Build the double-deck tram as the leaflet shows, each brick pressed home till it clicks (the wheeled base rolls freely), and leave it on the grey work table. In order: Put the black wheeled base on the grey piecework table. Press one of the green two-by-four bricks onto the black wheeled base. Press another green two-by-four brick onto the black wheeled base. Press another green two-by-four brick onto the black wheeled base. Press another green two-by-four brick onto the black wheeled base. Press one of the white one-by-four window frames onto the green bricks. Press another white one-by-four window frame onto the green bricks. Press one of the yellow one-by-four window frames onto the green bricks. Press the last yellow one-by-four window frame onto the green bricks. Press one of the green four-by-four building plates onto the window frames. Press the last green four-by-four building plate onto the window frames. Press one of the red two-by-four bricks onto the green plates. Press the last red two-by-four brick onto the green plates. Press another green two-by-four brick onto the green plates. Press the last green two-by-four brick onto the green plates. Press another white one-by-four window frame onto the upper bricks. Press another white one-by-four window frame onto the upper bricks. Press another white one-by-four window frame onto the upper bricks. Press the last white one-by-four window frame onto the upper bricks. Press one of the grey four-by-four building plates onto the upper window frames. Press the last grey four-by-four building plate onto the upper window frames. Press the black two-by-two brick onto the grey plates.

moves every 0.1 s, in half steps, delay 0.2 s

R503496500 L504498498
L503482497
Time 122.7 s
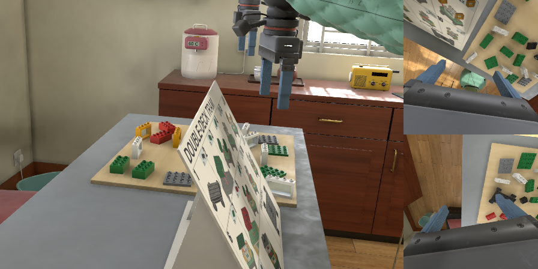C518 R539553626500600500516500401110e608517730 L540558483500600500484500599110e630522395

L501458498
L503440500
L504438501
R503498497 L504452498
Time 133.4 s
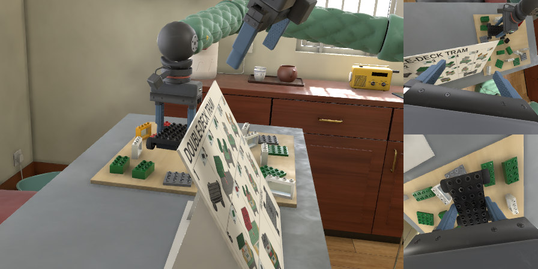C518 R489590510501600500404501529063e546521624 L522530438468587538554484583110e642528358

R461502375499490502500
R462522383499490502500
R464542393499492502500
R474566427499494502500
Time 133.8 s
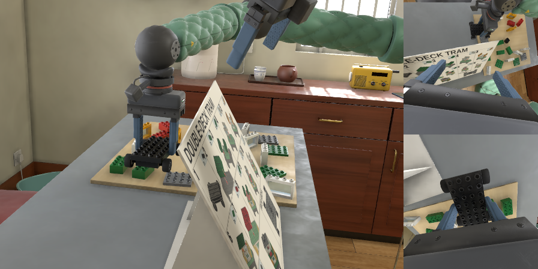C518 R480590484501600500402500522063e544524594 L522530438468587538554484583110e642528358

R487576466
R494562492
R499536504 L502494507500500500500
R502518504
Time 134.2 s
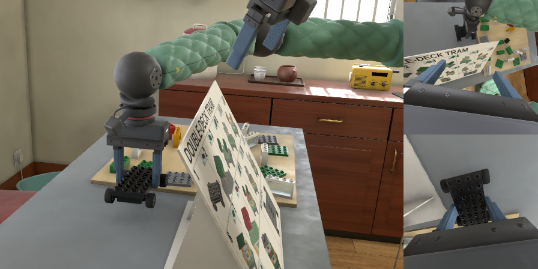C518 R474603467501600500401501517063e546533572 L522530437468587538554484583110e641528358

R503512503
R502504501
L502498501
R502500504500500500500
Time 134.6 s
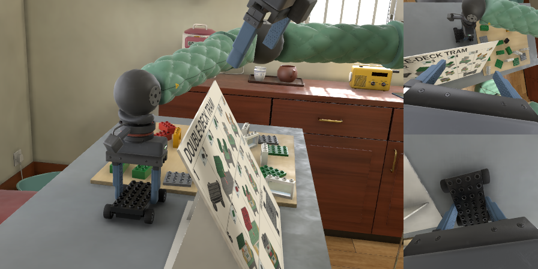C518 R474609467500600500401500517063e546537571 L522530438468587538554484583110e642528358

hold
hold
R503496503
hold
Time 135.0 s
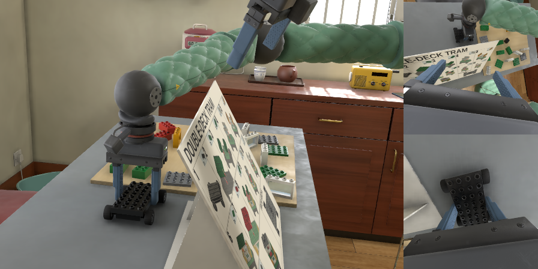C518 R474609466500600500401500517063e546537571 L522530438468587538554484583110e642528358

hold
hold
R502496504500500500511
hold
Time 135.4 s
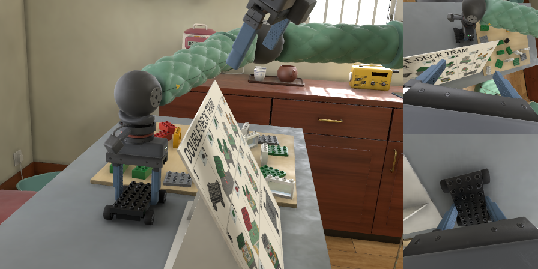C518 R474609466500600500401500517063e546537571 L522530438468587538554484583110e641528358

hold
hold
hold
hold
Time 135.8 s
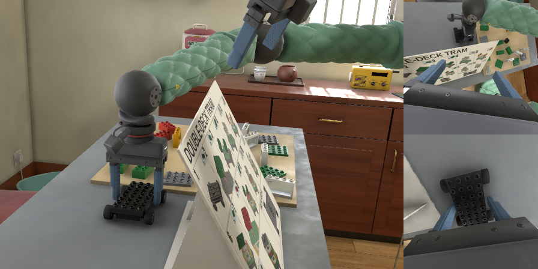C518 R474609467500600500401500517074e546537571 L522530438468587538554484583110e642528358

hold
hold
R505496504
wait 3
R504476508
R505454519
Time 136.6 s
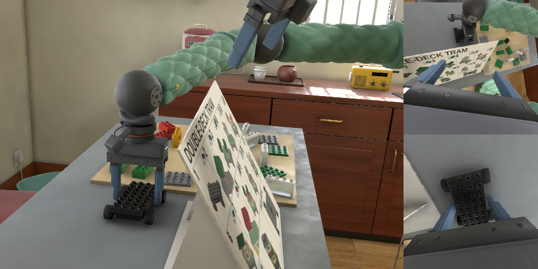C518 R474609467500600500401500517074e546537572 L522530438468587538554484583110e642528358

R512444554
R523450589500500500471
R528464617
R536478623
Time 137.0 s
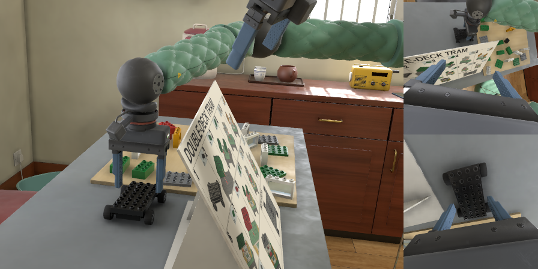C518 R475602471500600500401500517074e545532578 L522530438468587538554484583110e641528358

R545488622
R557490617
R571490605501502498500
R586490597e514492602
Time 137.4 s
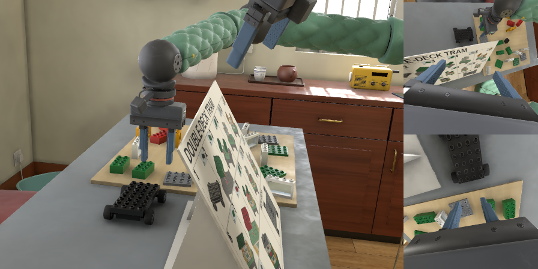C518 R483597495499600500401499517045e543527607 L522530438468587538554484583110e642528358

R600488583e518490592
R612490571e520490583
R615492558
R611496550
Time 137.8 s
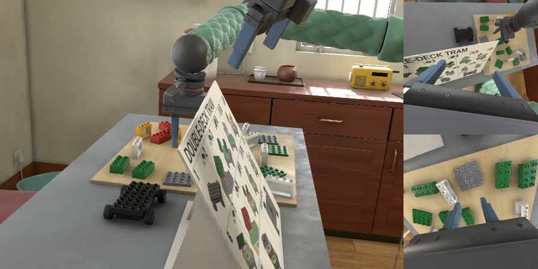C518 R500595515499600500402499518045e547523632 L522530438468587538554484583110e642528358

R594508541
R570518529
R537520515
R513516506
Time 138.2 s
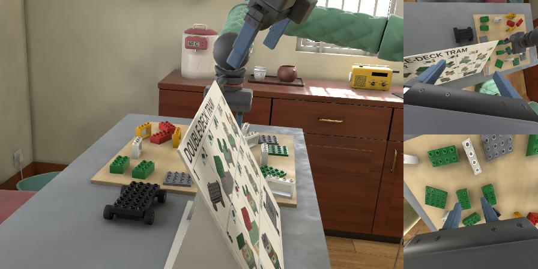C518 R522595525499600500402499518045e552522647 L522530438468587538554484583110e642528358

R503508503
hold
hold
hold
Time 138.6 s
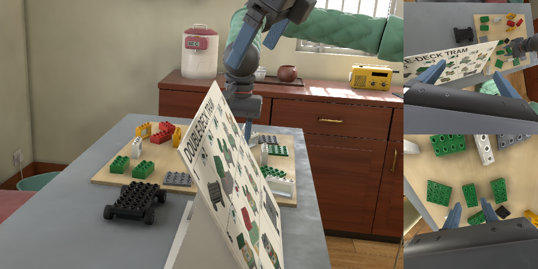C518 R526599526500600500402500518045e552524649 L522530438468587538554484583110e642528358

R502510501499502502500
R502526501
R502540501500502500500e493524489
R502546501e491524482
